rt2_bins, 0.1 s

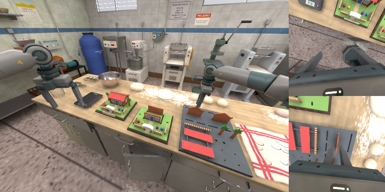R 648 -449 137, 0 0 -100, 89 -45 0, 24. L 575 365 252, 0 0 -100, 0 -100 0, 128. Base. Camera 144 -8 593, 81 -7 -58, -9 -100 0

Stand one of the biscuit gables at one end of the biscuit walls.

0 129 128 124 128 128 128 207 128 128 128 128 128 128 0 128 128 128
